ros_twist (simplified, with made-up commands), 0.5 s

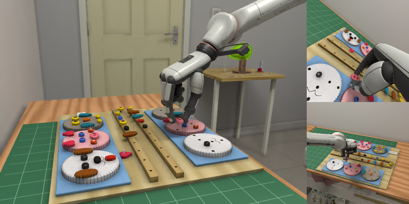R 619 -161 82, 8 1 -100, 100 5 8, 7, tips 21 45 177, 22 84 178, 9 63 92, -14 59 82, -30 58 74. Base. Camera 909 497 321, -30 -92 -26, -95 31 1

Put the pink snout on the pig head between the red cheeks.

twist: {linear: {x: -0.134, y: -0.114, z: -0.011}, angular: {x: -0.01, y: 0.00, z: -0.17}}
gripper: {position: 0.000}
thumb: {thumb_x: 0.000, thumb_y: 0.000, thumb_z: 0.000}
index: {index_x: 0.000, index_y: 0.000, index_z: 0.000}
middle: {middle_x: 0.000, middle_y: 0.000, middle_z: 0.000}
ring: {ring_x: 0.000, ring_y: 0.000, ring_z: 0.000}
little: {little_x: 0.000, little_y: 0.000, little_z: 0.000}
cmd_vel: {linear: {x: 0.000, y: 0.000}, angular: {z: 0.000}}
